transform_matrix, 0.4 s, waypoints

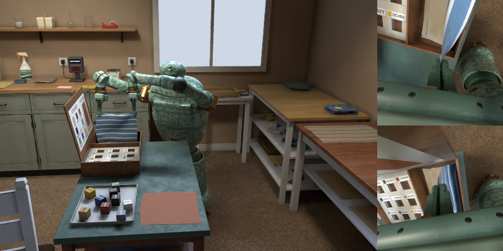R 578 -300 216, 22 0 -98, -85 -49 -19, 3. L 475 -116 217, 16 10 -98, -85 -49 -19, 3. Base. Camera 2140 999 834, -86 -39 -33, -41 91 1
right matrix: 0.476 -0.851 0.220 0.578 -0.872 -0.489 -0.005 -0.300 0.112 -0.189 -0.976 0.216; gripper: 0.003
left matrix: 0.498 -0.853 0.159 0.475 -0.867 -0.488 0.099 -0.116 -0.007 -0.187 -0.982 0.217; gripper: 0.003
base: 0.000 0.000 0.000

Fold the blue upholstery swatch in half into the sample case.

right matrix: 0.481 -0.859 0.173 0.603 -0.869 -0.493 -0.033 -0.285 0.114 -0.135 -0.984 0.195; gripper: 0.006
left matrix: 0.498 -0.861 0.105 0.500 -0.867 -0.493 0.073 -0.101 -0.011 -0.127 -0.992 0.196; gripper: 0.005
